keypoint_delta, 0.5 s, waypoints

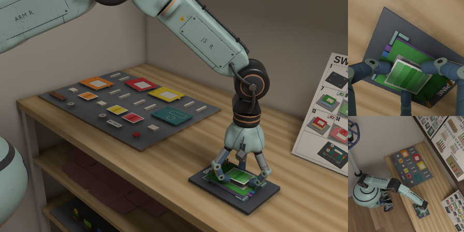R 171 547 776, 1 100 -1, -72 1 70, 51, tips 0 -33 136, 29 17 137, -29 17 137. Base. Camera 580, 1 44 90, 100 -2 0

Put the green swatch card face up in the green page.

R500504500489500510511500490t500501500i498499499m502499500 B500500500
